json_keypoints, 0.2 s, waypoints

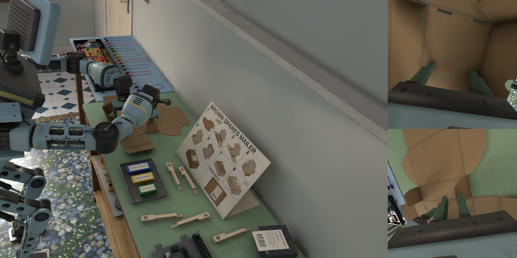R 677 -97 79, 18 34 -92, 0 -94 -34, 22. L 579 -8 16, 0 -22 -98, -100 1 0, 83. Base. Camera 172 -1268 1017, 44 66 -61, 88 -45 14
{"right": {"points": [655.1, -137.4, 189.5, 677.2, -77.4, 85.9, 677.1, -116.5, 71.5]}, "left": {"points": [578.9, 17.9, 133.6, 526.9, -7.5, 16.4, 630.3, -8.6, 16.4]}, "base": [0.0, 0.0, 0.000]}

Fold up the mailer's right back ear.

{"right": {"points": [654.3, -105.7, 134.4, 679.2, -52.2, 27.6, 678.6, -94.5, 15.3]}, "left": {"points": [581.7, 17.7, 114.3, 526.7, -7.6, -1.6, 630.6, -7.7, -4.2]}}
